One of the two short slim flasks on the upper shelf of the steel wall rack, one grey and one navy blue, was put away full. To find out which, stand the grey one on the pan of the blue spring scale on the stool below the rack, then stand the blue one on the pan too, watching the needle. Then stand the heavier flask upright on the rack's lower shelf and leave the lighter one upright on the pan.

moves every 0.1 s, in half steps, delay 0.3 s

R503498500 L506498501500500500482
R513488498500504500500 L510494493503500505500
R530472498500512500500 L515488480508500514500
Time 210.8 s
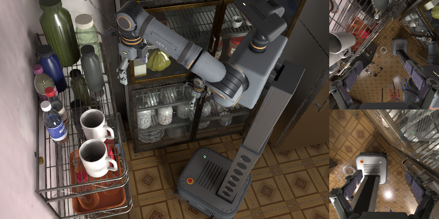C554 R571891542500600500553500585106e635801505 L487693423500600500553500585106e556666393

R547458494500520500500 L523484467514500527500
R557448494500526500500 L529480458518500536500
R563444492500528500500 L532476455520500542500
R563442492500528500500 L531472461519500545500
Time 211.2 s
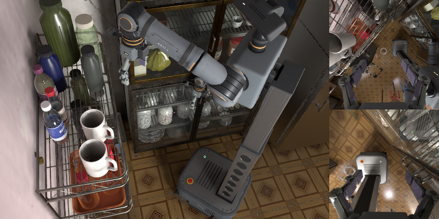C554 R572889542500600500555500584106e636800504 L488692422497600502553500585088e557667391

R563444495500528500500 L529470468518500546500
R561444496500528500500 L526470474516498547500
R561446496500528500500 L523468477516498547500
R561444496500528500500 L522464479516498547500
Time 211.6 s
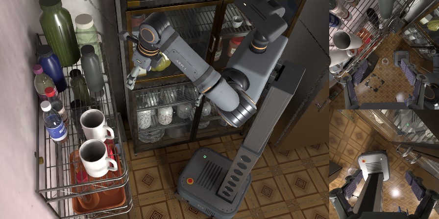C554 R580881541500600500565500576106e645798499 L492690415478597511552502585088e564678377

R561444493500528500500 L518462480516498547500
R561444493500526500500 L513462484516498547500
R551454496499522498500 L500460490519498548500
L487458499522498545500
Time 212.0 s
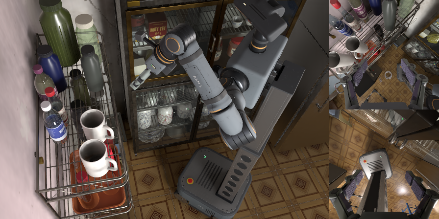C554 R591872540499600500577500564106e654794496 L495684411452585521550508586088e567692366

L461458510524498542500
R504496502 L431460520526498538500
L403464536527498532500e336574549
R500500503500500500500 L385470556527496528500e362554551
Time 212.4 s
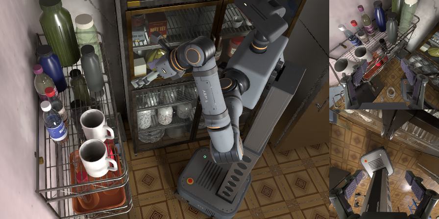C554 R598865539500600500583500555106e663789494 L495678409432568528547510588088e561708361

R500500503 L382476579527494525500e446512524
L390480597524488524500e536460489
L411482609521486527500e588420475
L433482613519482531500
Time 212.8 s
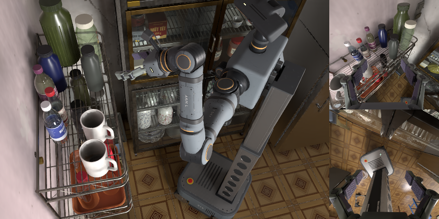C554 R598865539500600500584500555106e663789494 L481673414422551536545505589088e539719365

L452486612516482533500
L466494605513484532500
L478502587510488527500
L488504560505494518500
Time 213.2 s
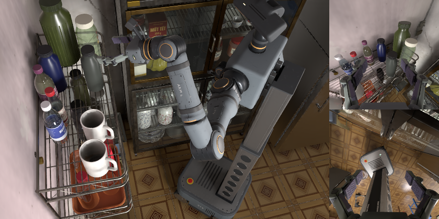C554 R598865539500600500584500555106e663789495 L466671429413535534536500593088e548710364

hold
hold
hold
hold
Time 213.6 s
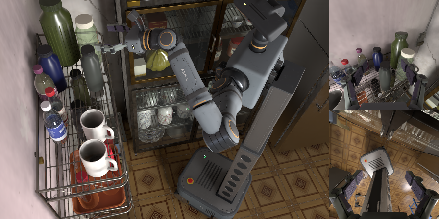C554 R598865539500600500584500555106e663789494 L462671441407522529529500596088e556698366

hold
hold
hold
R504500502 L505496504
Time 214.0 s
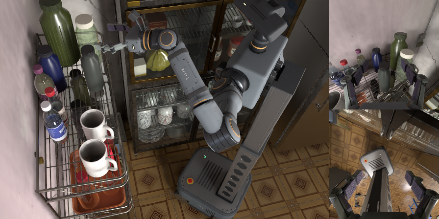C554 R598865539500600500584500555106e663789494 L462671442407521529530500595088e556696366

L508496504
hold
hold
hold
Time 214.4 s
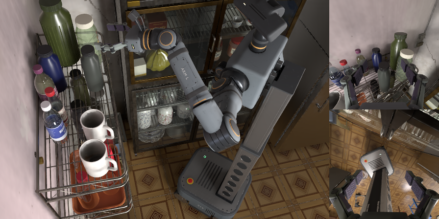C554 R598865539500600500584500555106e663789494 L462671442407521529530500595088e556696366

hold
hold
L501498502
R503498500 L500500500
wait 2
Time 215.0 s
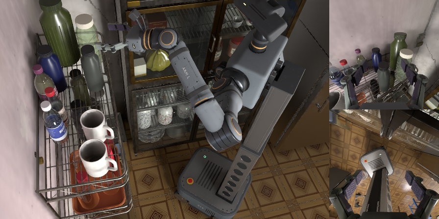C554 R598865539500600500584500555106e663789495 L463671442407521529530500595088e557695366

L501498502
hold
hold
hold
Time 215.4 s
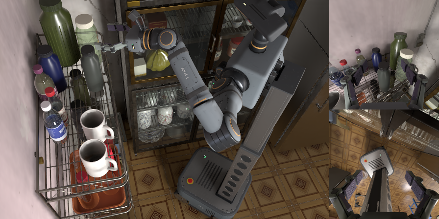C554 R598865539500600500584500555106e664789495 L462671442407521529530500595088e556696366

hold
L503498498
L500496486500498503500
L494496470
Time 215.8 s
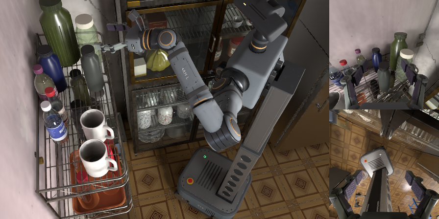C554 R598865539500600500584500555106e664789495 L462671442407521529530500595088e556696366

L490496461501496504500
L486500463
L486502470500496503500e371628532
R501500502 L490502485e374618547
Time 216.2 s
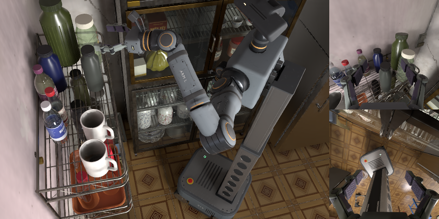C554 R598865539500600500584500555106e664789495 L462671440406520529529500596088e553700365

L496502498e432562528
L501502509e515486494
L509500516500498500500e585422467
L519496523502500499500
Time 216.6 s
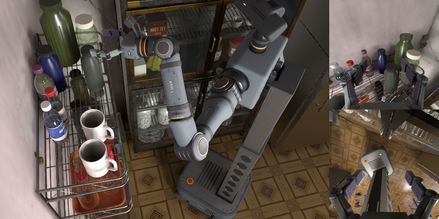C554 R598865539500600500584500555106e664789495 L459671435406519528528500596088e536718368

L526492533500504497500
L526492540499506496500
L519494538
hold
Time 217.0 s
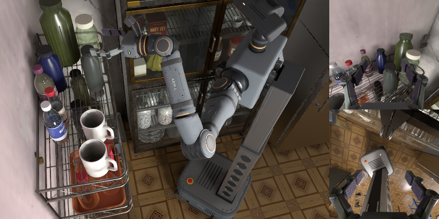C554 R598865539500600500584500555106e664789495 L460672437405519527527500596088e541713366

hold
hold
hold
hold
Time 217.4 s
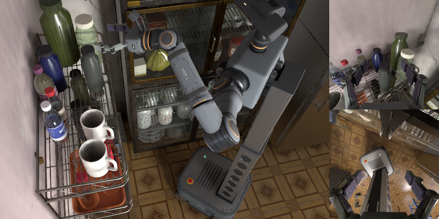C554 R598865539500600500584500555106e664789495 L462671442406521528529500596088e556697366

hold
hold
hold
L504496502
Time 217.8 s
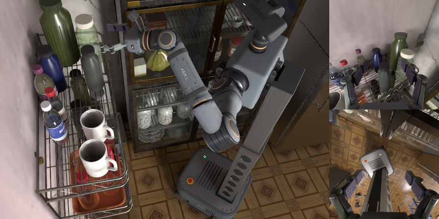C554 R598865539500600500584500555106e664789495 L462671442407521529530500595088e556697366

hold
hold
hold
hold
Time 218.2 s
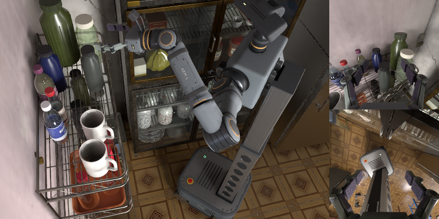C554 R598865539500600500584500555106e664789495 L462671442407521529530500595088e556697366

L517504483491494501500
L528512463483488504500
L536514450477486506500
L533514450477486506500
L529510458479486505500e346636549
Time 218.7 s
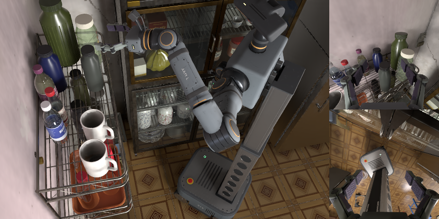C554 R598865539500600500584500555106e664789495 L463672441406521528529502596088e556697366

L519508479487490502500e369602561
L508506501497496500500e414562548
L497504520508504497500e458528527
L488502528517508496500e522484487
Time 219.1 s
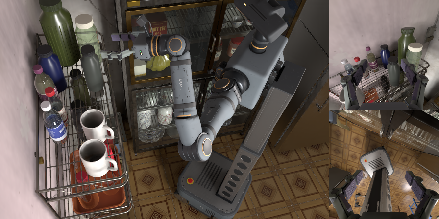C554 R598865539500600500584500555106e664789495 L467674433404521519522514597088e538717366

L484502533521512495500e542470473
L481502533523514494500e545466473
L478498535525516494500e560448470
L476494539523516494500e590412468
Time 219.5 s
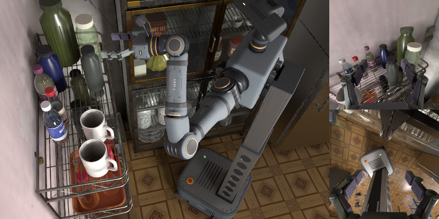C554 R598865539500600500584500555106e664789495 L466675436405521521524510597088e528724372

L479486537517510496500e615382473
L492478530e614372488
L505474518500500503500e593392503
L515474507492496503500e576418510
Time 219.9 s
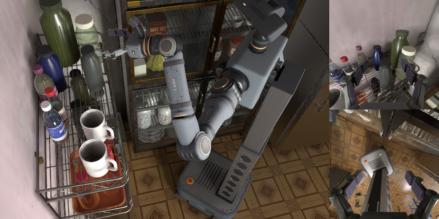C554 R598865539500600500584500555106e664789495 L462675440407521530531497595088e538717367

L513482498491496504500e546450509
L508488497e526474506
Le510492503
hold
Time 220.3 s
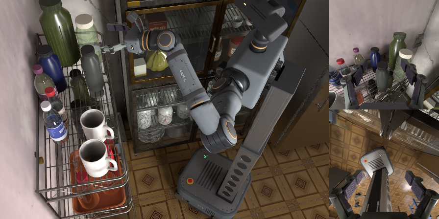C554 R598865539500600500584500555106e664789495 L462672443407521530530497595088e554699366

hold
hold
L507510495
L508522487
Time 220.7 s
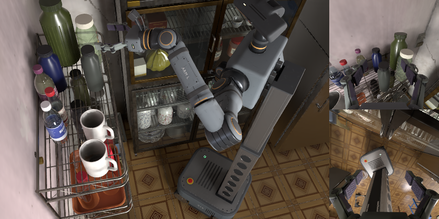C554 R598865539500600500584500555106e664789495 L462671442407521529530500595088e557695366

L505526489501500504500e345666506
L500518500501500509500e320676543
L494504519504500512500e358630556
L493490532504502517500e399586554
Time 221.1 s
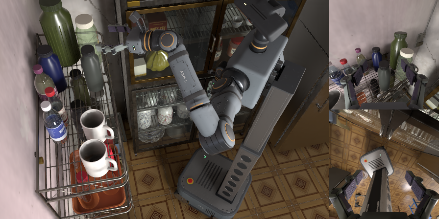C554 R598865539500600500584500555106e664789495 L463672442407521529530500595088e553701365

L494480536504500519500e411572565
L496478532504496519500e394586599
L498484526503486515500e366602658
L498496521503474508500e362602710
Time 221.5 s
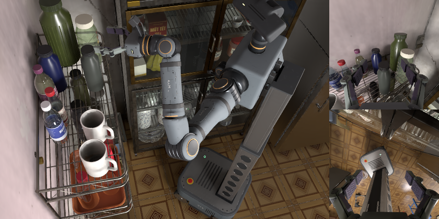C554 R598865539500600500584500555106e664789495 L461674443406514531531500595088e530723371

L499506520502464503500e379590759
L506512523503454500500e411582797
L513514525503450500500
L520514525502446499500
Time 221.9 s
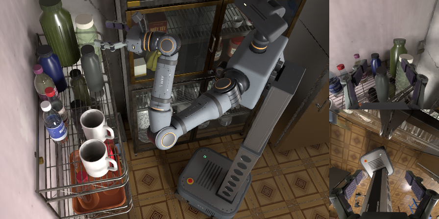C554 R598865539500600500584500555106e664789495 L460672446403507525525501597088e512737389

L521516519502446496500
L520516515500446497500
L516514508500456497500
L512510504499470498500
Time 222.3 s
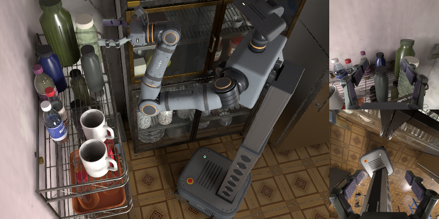C554 R598865539500600500584500555106e664789495 L461674451400505501501500600088e502748433

hold
hold
hold
hold
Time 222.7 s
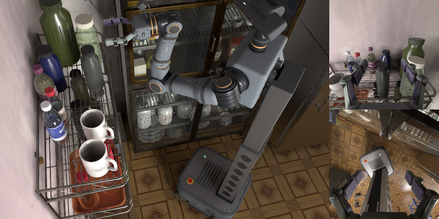C554 R598865539500600500584500555106e664789495 L463676453402507481481499598088e512752465

L502498499
hold
hold
L500498497
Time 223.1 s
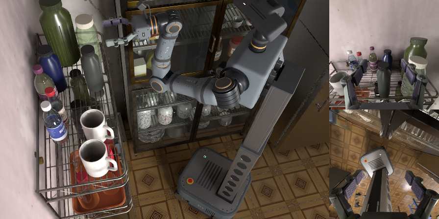C554 R598865539500600500584500555106e664789495 L463676452403507478478500598088e513753468

hold
hold
hold
L503498498
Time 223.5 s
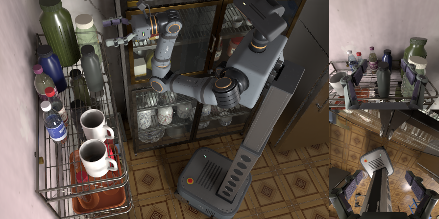C554 R598865539500600500584500555106e664789495 L463676452403507478478500598088e513753467

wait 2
R502500499 L503500498
R502508499e500510500 L503508498e501510502
R502522499e500524500 L502522499e501524502
R502540499e498542501 L503540500e501542502
R500558500e500554503 L503556500e503560500
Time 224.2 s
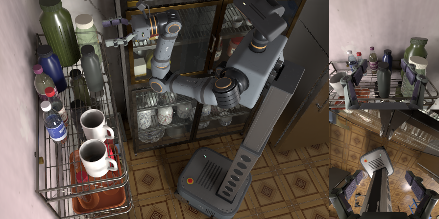C554 R598865539500600500584500555106e664789495 L463676452403507478478500598088e513753467

R501566502e498560504 L503566500e504568499
R501568502e498562504 L503566498e503570498
R503562500e500560503 L503562498e502564499
R502558499e500560500 L503556498e500560500
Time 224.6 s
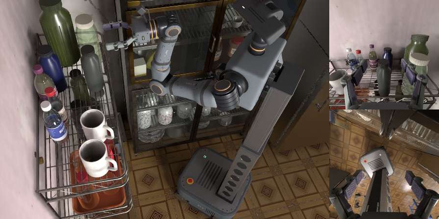C554 R598870539500600500584500555106e664794495 L463681452403507478478500598088e513758467

R502558499e500560500 L503556498e501558502
R502558499e499560498 L502556499e501558502
R502558499e500560500 L503556500e501558502
R502556499e500560500 L503556500e501558502
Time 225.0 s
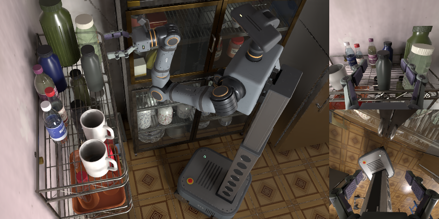C554 R598879539500600500584500555106e664803495 L463691452403507478478500598088e513768466

R502550499e500558497 L503550500e500552503
R502536499e500550497 L503538498e495540503
L503520498
hold
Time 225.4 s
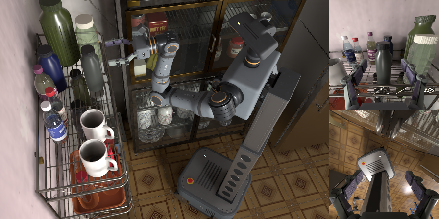C554 R598889539500600500584500555106e664812495 L463701452403507478478500598088e513777466

hold
hold
L475504493
L446510486
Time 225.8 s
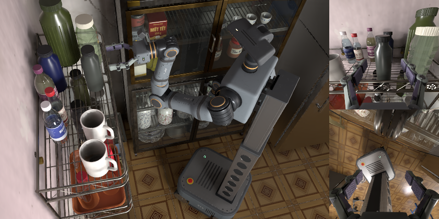C554 R598894539500600500584500555106e664818495 L463705452403507478478500598088e513782467

L422512479
L415512477
L426506479
L442504484500500500460
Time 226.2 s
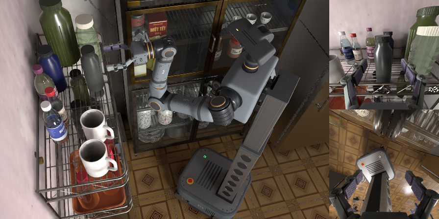C554 R598894539500600500584500555106e664818495 L458706451403507478478500598088e511782463

R503500500 L465500493500500500460
L483498497500500500460
L494498499498500501460
L500498500498500501460
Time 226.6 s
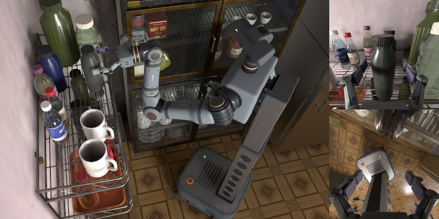C554 R598894539500600500584500555106e664818495 L446708448403507478478500597088e506783450

L502498499500500500460
L502498499500500500490
L502498499500500500490
L503498500500500500490
